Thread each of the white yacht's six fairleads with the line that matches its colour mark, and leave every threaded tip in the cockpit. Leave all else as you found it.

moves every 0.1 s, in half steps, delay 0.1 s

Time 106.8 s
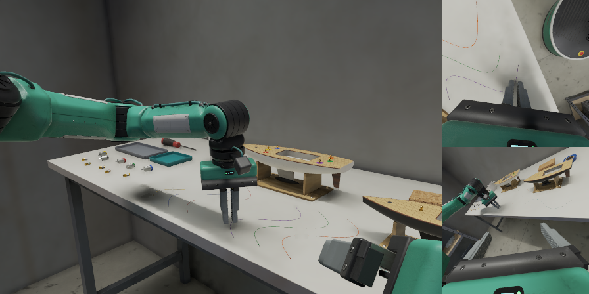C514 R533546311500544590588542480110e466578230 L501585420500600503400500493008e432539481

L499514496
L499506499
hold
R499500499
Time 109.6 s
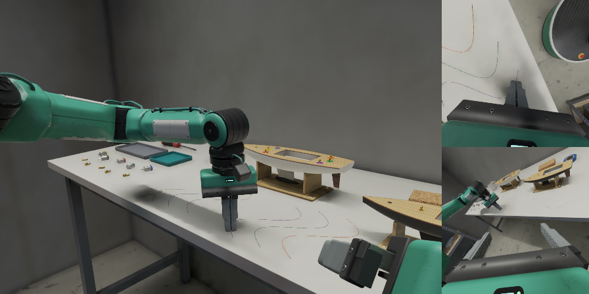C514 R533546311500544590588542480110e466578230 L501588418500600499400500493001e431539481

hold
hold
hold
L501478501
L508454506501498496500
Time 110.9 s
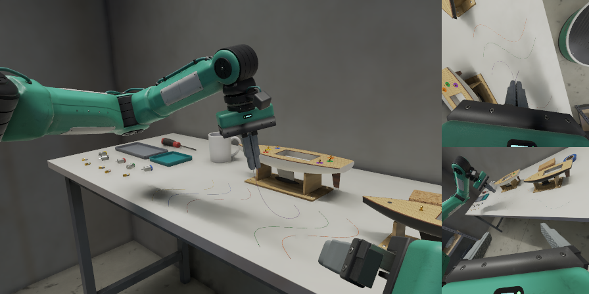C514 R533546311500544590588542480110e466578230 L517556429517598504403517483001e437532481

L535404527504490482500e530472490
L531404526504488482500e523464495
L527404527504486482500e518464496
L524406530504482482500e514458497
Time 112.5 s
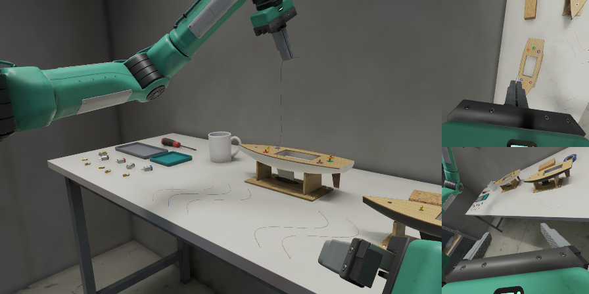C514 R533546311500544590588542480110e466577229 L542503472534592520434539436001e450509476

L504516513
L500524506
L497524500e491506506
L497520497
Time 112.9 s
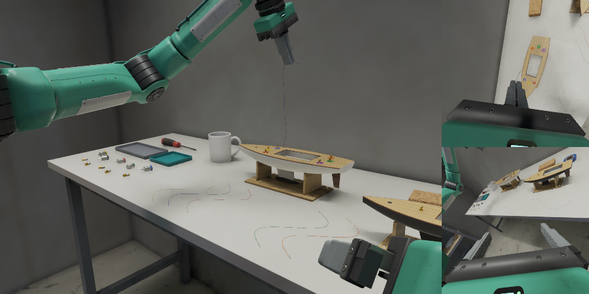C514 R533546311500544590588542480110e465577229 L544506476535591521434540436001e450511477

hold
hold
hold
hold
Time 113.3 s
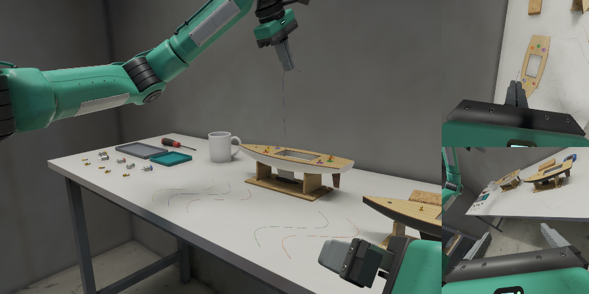C514 R533546311500544590588542480110e466577229 L544509476535591521434540436001e448511477

hold
hold
hold
hold
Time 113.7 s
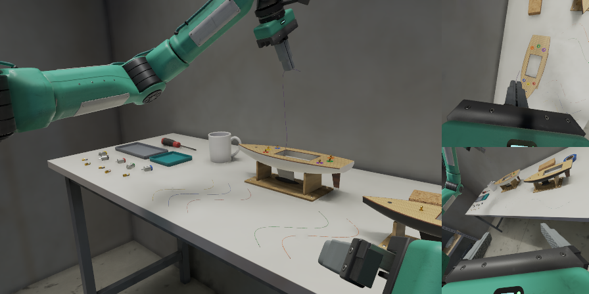C514 R533546311500544590588542480110e466577229 L544509476535591521434540436001e448511477

hold
L510516487499500501500
L524538476497500500500
L538558465496500501500
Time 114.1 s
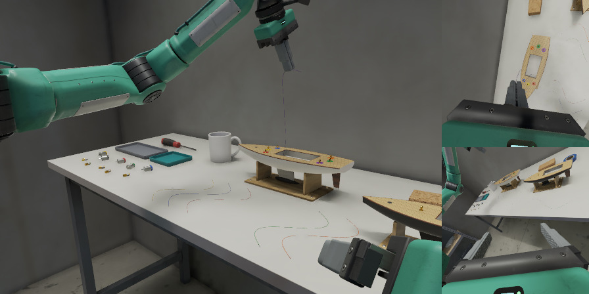C514 R533546311500544590588542480110e466577229 L545510475534592521434539436001e449512477

L548570458496502501500
L553576454496502501500
L551578452494500500500
L551576452494500500500e534524475
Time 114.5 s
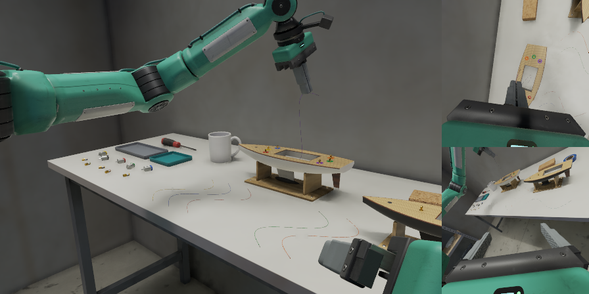C514 R533546311500544590588542480110e466577229 L555526467533593517433536435001e454517474

L550576454496502501500
L547576457494502503500
L541576459494500506500
L533576465494500508500
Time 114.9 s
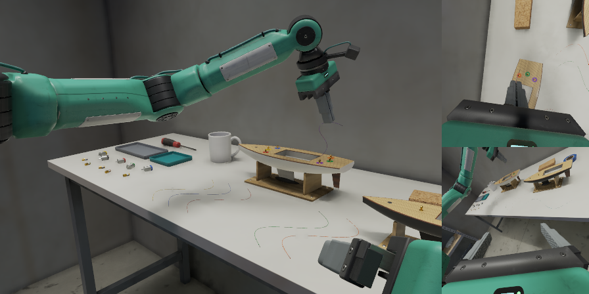C514 R533546311500544590588542480110e466578229 L566543457532594513432532434001e462523468

L527572468494502511500
L521560470496510510500
L517542472500526508500
L509522477507554507500e516496485
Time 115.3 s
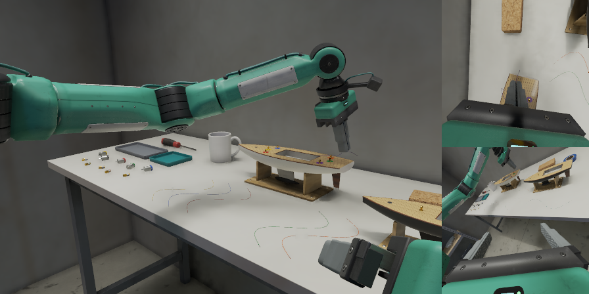C514 R533546311500544590588542479110e466578229 L573559451525597509428524435001e469528461

L499506482513580504500
L490496484514592506500
L487498484511596509500
L489496483508596511500
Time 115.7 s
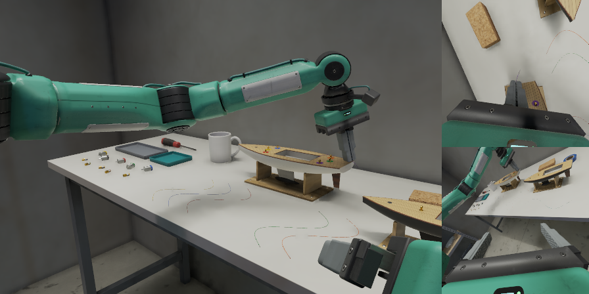C514 R533546311500544590588542480110e466578229 L573562446523597503404523482001e470527460

L487496484506596511500
L485494484506598511500e517482486
L482496487510598510500
L483494491515596510500
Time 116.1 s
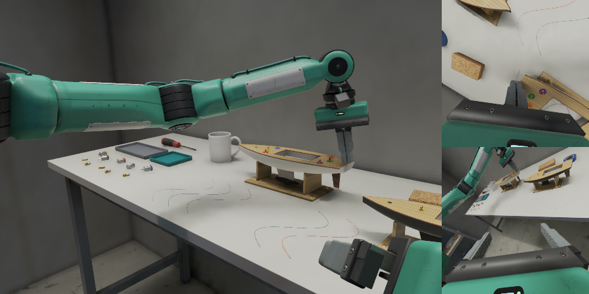C514 R533546311500544590588542480110e466578229 L571562443513599495415514551001e472525458

L480496494520594511500
L482496496521596510500
L482496498520596509500
L484496501518596504500e499488504
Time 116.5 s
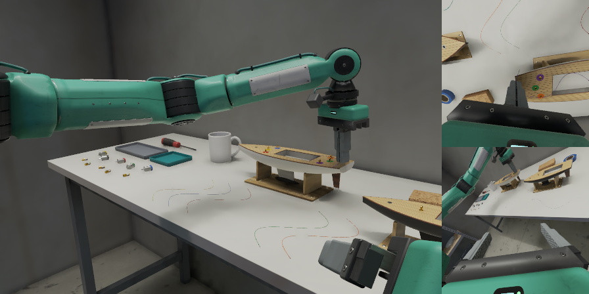C514 R533546311500544590588542480110e466578229 L567562442504600501469500595001e473523457

L487498504517596500500e484490515
L490498507516596496500e483496520
L491498506516590496500e480500520
L493502507514574494500e480502520
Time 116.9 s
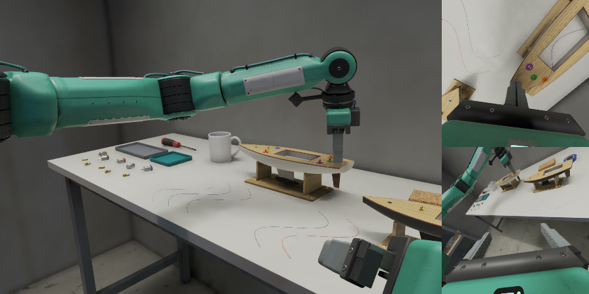C514 R533546311500544590588542480110e466578229 L565562443508599510539488591001e470521460

L494504506511554497500e483502514
L494502503507528499500
hold
hold
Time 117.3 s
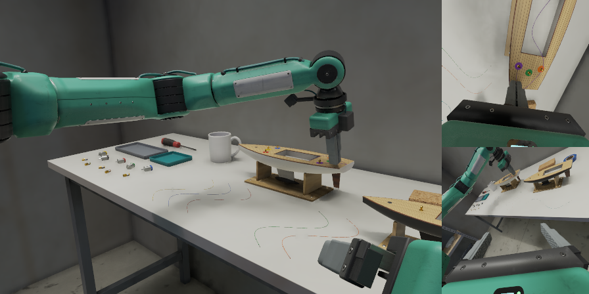C514 R533546311500544590588542480110e466578229 L564563445515598513572480567001e466521464

hold
hold
L494492500
L490488499
L492488497
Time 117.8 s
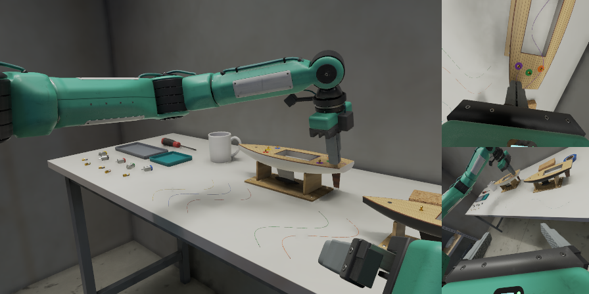C514 R533546311500544590588542480110e466578229 L564562445515598514572480567001e466521464

hold
hold
hold
L497496500
L496494501
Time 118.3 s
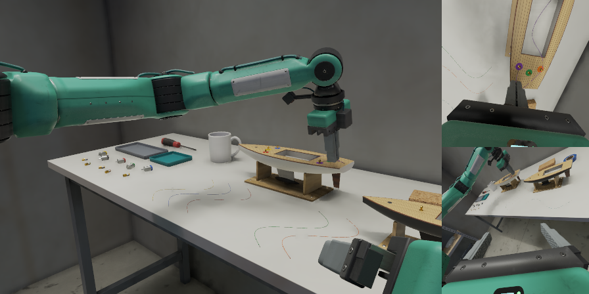C514 R533546311500544590588542480110e466578229 L563561445515598514572480567001e465521465

L496496501
L496498501
L496498501
L494498503
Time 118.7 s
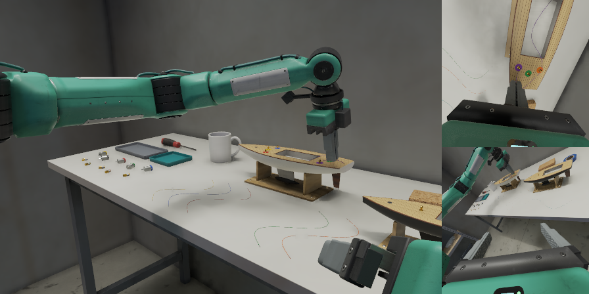C514 R533546311500544590588542480110e466578229 L563561445515598514572480567001e465521465

L494498503
L496500504
L494500506
L491502508
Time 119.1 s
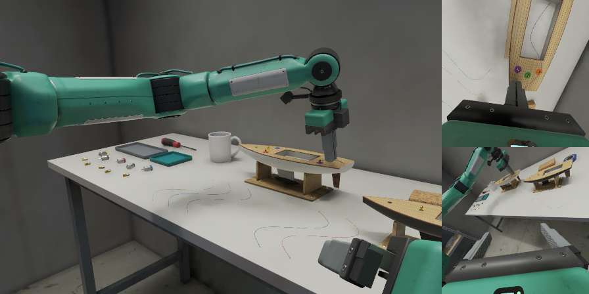C514 R533546311500544590588542480110e466578229 L562561446515598514572480567001e464521466

L490502510
L490502510
L490502510
L491502508
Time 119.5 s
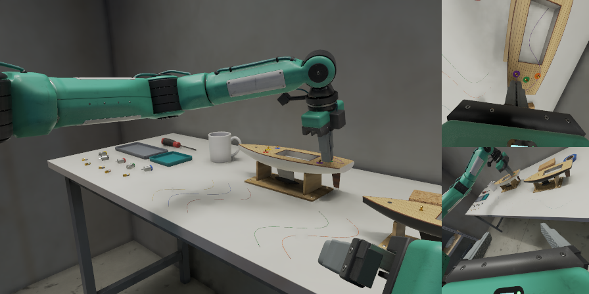C514 R533546311500544590588542480110e466578229 L561562449515598514572480567001e463521467

L493500504
hold
hold
hold
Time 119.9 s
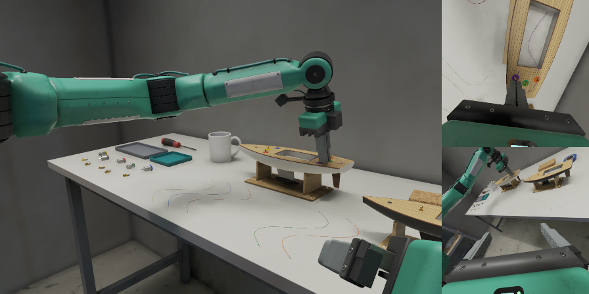C514 R533546311500544590588542480110e466578229 L560563450515598513572480567001e461522468

L499498499500500500508
hold
hold
hold
L496490501
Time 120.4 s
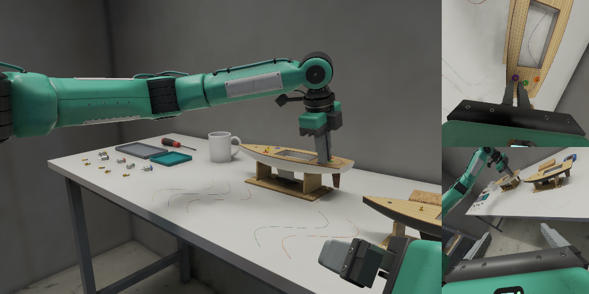C514 R533546311500544590588542480110e466578229 L560563450515598513572480567008e461522468

L494480503
L493478501
L494486500
hold
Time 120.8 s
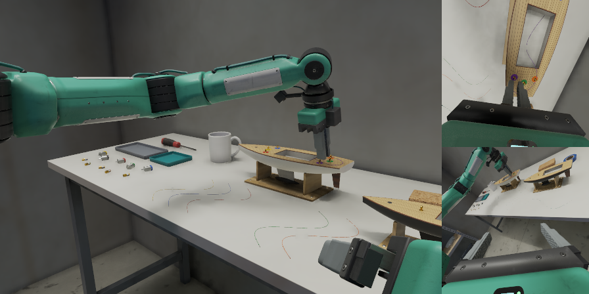C514 R533546311500544590588542480110e466578229 L559560451515598513572480567008e461521469

hold
hold
L491500506497518503500
L484504515494534506500
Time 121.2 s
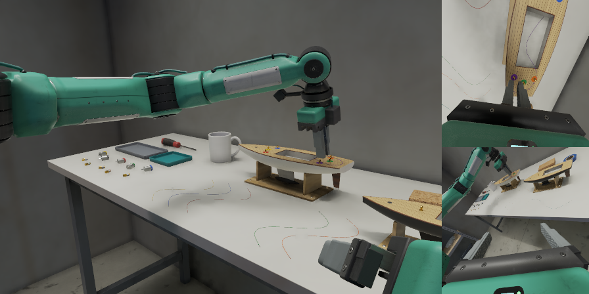C514 R533546311500544590588542480110e466578229 L559560451515598513573480566008e461521469

L481508521494538506500
L483510517496534504500
L490514510497520503500
L496514501499508501497
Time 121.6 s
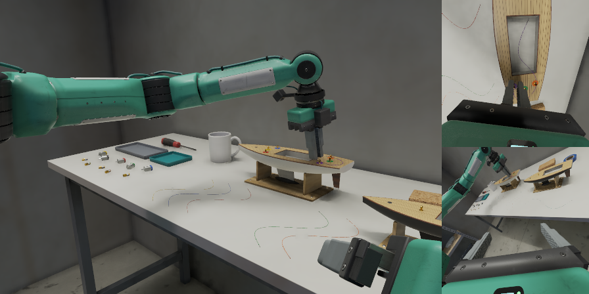C514 R533546311500544590588542480110e466578229 L556562455513599505588486546008e457521471

L499508499
hold
L497498497
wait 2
L497496500
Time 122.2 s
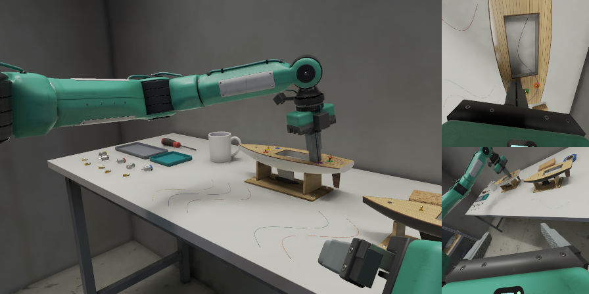C514 R533546311500544590588542480110e466578229 L556564455513599505589486544001e457522472

L491492506
L484488515500498500500
L477488528501490496500
L473490538501482493500
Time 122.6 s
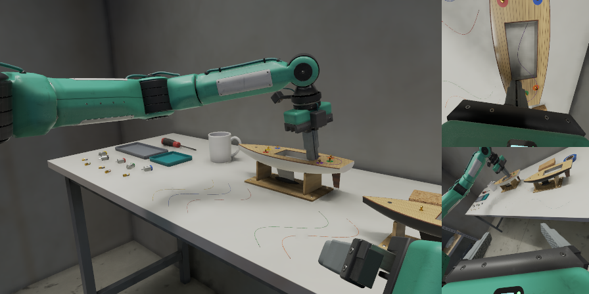C514 R533546311500544590588542480110e466578229 L554563458513599505588486545001e455522473

L476496544503472489500e463494522
L477502548503464486500
L480508539502472487500
L481516530501484493500
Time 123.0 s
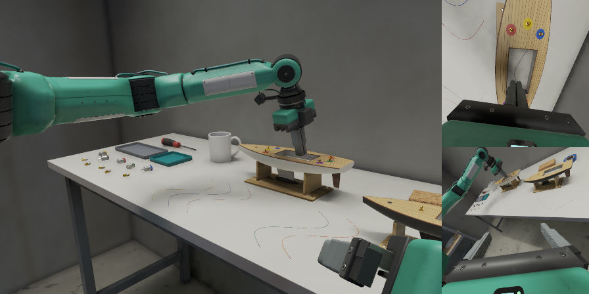C514 R533546311500544590588542480110e466577229 L549564468520597510575478563001e447521478

L484520521500492497500
L487520513
L490512507
hold
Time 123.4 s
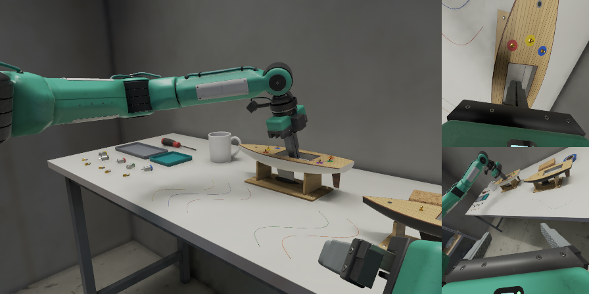C514 R533546311500544590588542480110e466577229 L547568472522597511571476566001e442522480

hold
hold
L499496499500500500508
hold
hold
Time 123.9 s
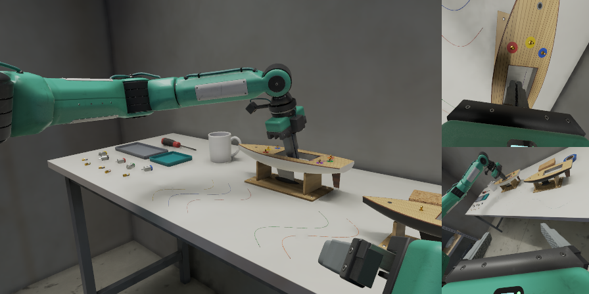C514 R533546311500544590588542480110e466577229 L546568472522597511571477566009e441522481

hold
L497482497
L496456496501498499500
L475446488497480494500
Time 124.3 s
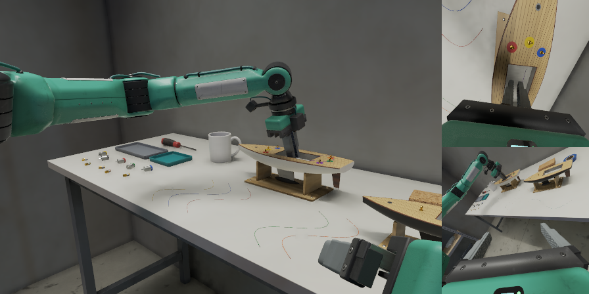C514 R533546311500544590588542480110e466577229 L546566472522597511571476566008e441522481

L438458477493448487500
L410476471489426480500
L400488467485418476500
L398498465480414477492
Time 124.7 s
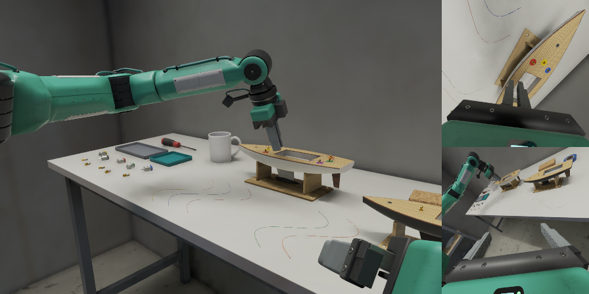C514 R533546311500544590588542480110e466577229 L532559468527595516536475590008e430519485

L397506464476412479500
L400516467473410481500
L404526471469412488500
L404536474466410494500
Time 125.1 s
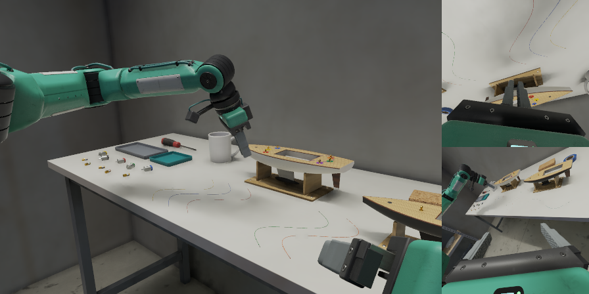C514 R533546311500544590588542480110e466577229 L511561461530593519470490595008e411515489

L410544477465410501500
L412550480466412508509
L415554480467412512500e463492503
L417554481472412514500
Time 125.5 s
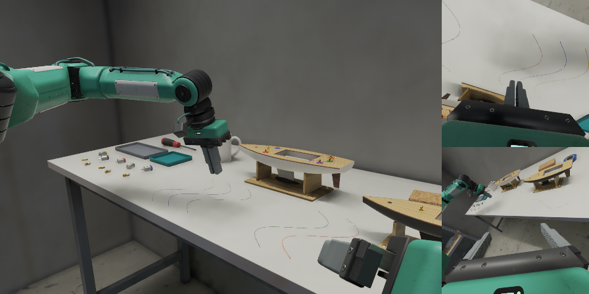C514 R533546311500544590588542480110e466577230 L492571457517598512418508556008e398510490

L421550482476412515500
L431542484481426515500
L452530488487448513500
L473516493494470508500
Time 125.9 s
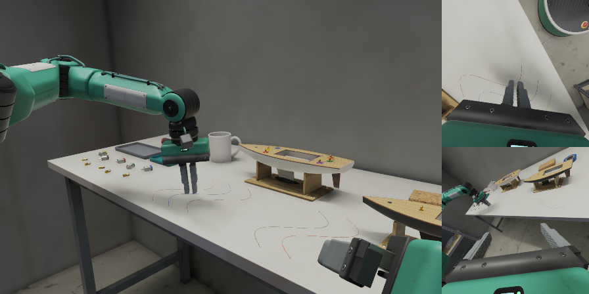C514 R533546311500544590588542480110e466578230 L477581454503600502400503500008e391508490

L489504497
L496498499500498500500
hold
hold
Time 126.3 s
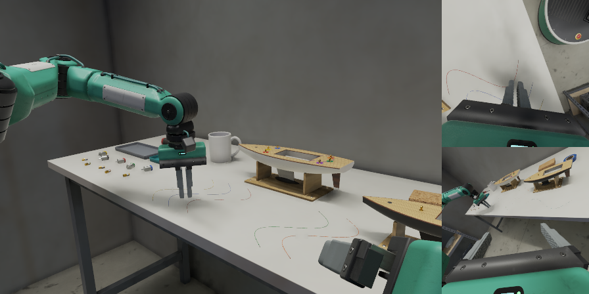C514 R533546311500544590588542480110e466578230 L475583454500600500400500491008e390507490

L502512482499502499500
L504526470497504500500
L504526476
L500520489500502500500
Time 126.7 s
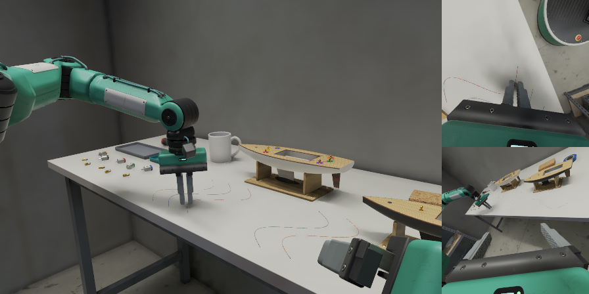C514 R533546311500544590588542480110e466578230 L475587450500600499400500493008e392508490

L497510494
hold
hold
hold
L499500499499500499497
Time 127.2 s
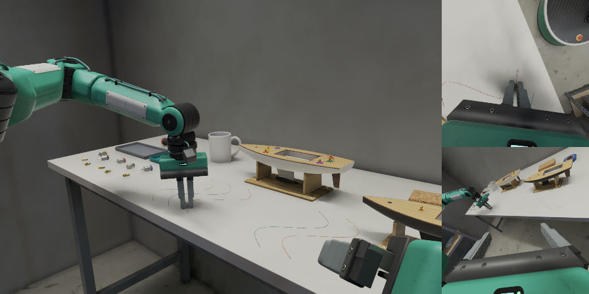C514 R533546311500544590588542480110e466577230 L476588449500600500400500493008e394509490

hold
hold
hold
hold
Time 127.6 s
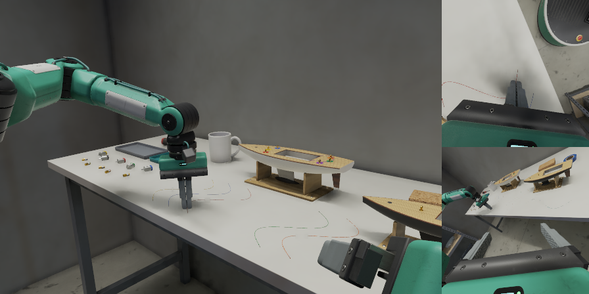C514 R533546311500544590588542480110e466578229 L475588449501600499400501493001e394509490

hold
L499498499500500500496
hold
hold
L499498499500500500509
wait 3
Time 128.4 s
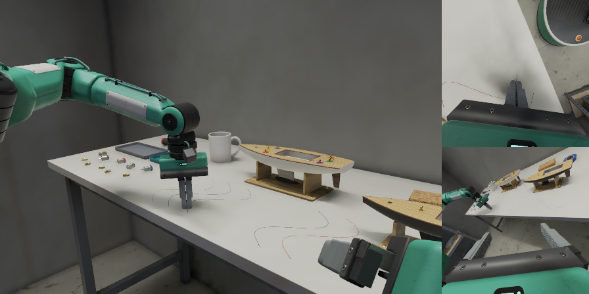C514 R533546311500544590588542480110e466578230 L475588449500600499400500493001e394509490

hold
hold
hold
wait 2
L503478500501504499500
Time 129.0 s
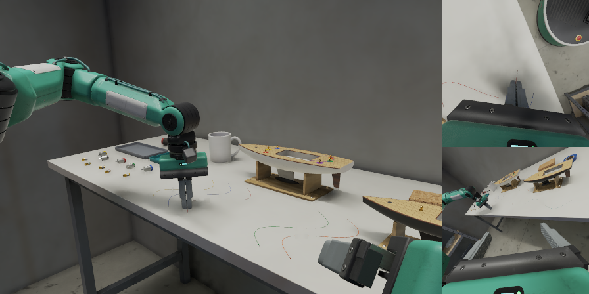C514 R533546311500544590588542480110e466578230 L475588449500600499400500493001e394509490

L507452504500508497500
L518430516499516496500
L531416529499526496500
L541408533499532496500
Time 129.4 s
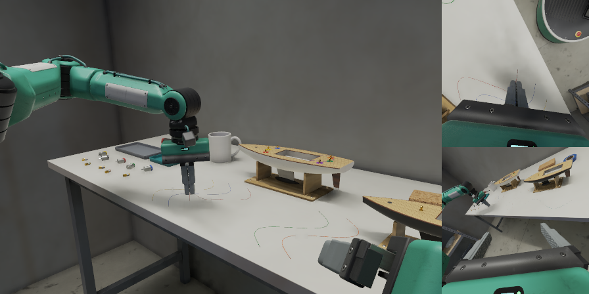C514 R533546311500544590588542480110e466578230 L479578452502600498400502502001e392508490

L542404534499534496500
L539404534500534494500
L538404533500534494500
L535406530501534493500
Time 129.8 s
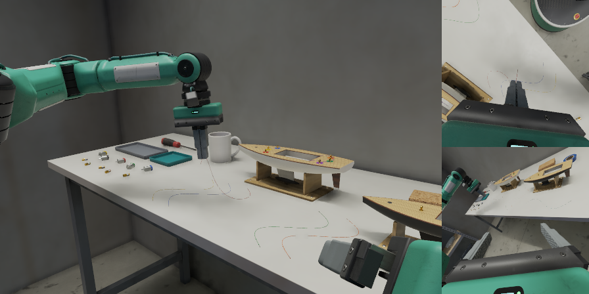C514 R533546311500544590588542480110e466578229 L488558460505600496404506527001e395509490

L532406527501536493500
L530404524503540497500
L527410519506540500500
L520436511506532503500
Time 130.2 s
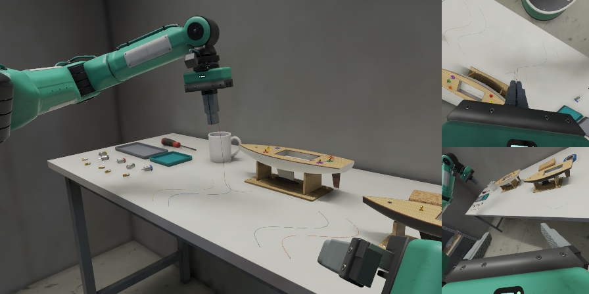C514 R533546311500544590588542479110e466578229 L495537466507600495415509553001e403511490

L511462506506522503500
L506476503506516503500
L504478501504514501500
Re500500500 L506478500503514503500e527496496
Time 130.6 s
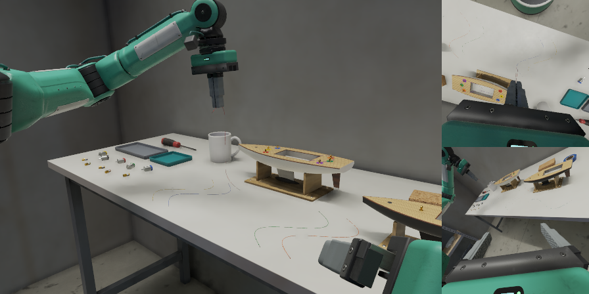C514 R533546311500544590588542480110e466578229 L498529467505600498425505566001e411513489

L507478501504514504500e527496496
Re501500501 L507476501504516504500e524488496
L506480500503516503500e517482494
Re503498503 L507476501504518501500e513472496
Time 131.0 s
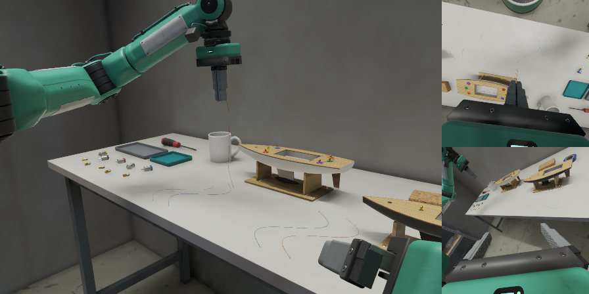C514 R533546311500544590588542479110e466578229 L500525468502600500433501574001e416512489

L510476501507520501500e514468494
L514474500508524503500e518464493
L514474500508524503500e518466493
L514472500508526503500e520464492
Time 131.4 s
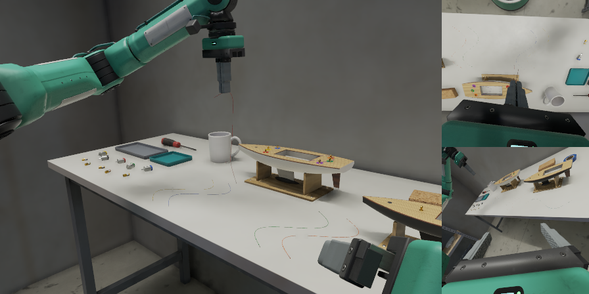C514 R533546311500544590588542480110e466578229 L503520469500600505446496584001e419505488

L513472502508526503500e517466492
L517470500508528503500e518464490
L538460502514548503500e538452482
L564448502523570503500e555446474
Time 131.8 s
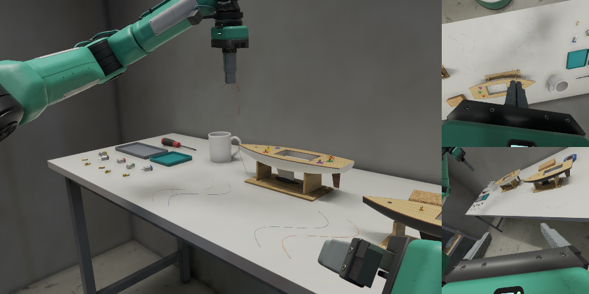C514 R533546311500544590588542480110e466578229 L507514469499599511465489593001e423498486

L583452502523580500500e562450469
L593462501518580499500e561460468
L598476502516576496500e554470469
L596484501516572493500e548478472
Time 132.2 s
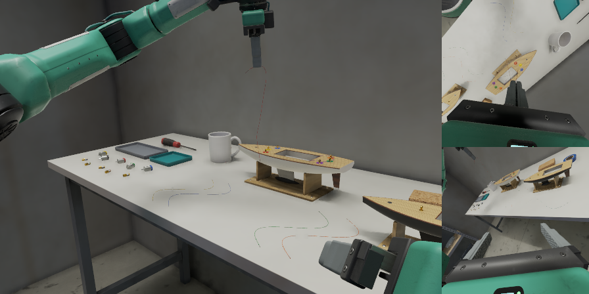C514 R533546311500544590588542479110e466577229 L525505470508597523521476595001e434487480

L592486499517570492500
L585488498518564490500
L569492496516550493500
L555494496511532494500
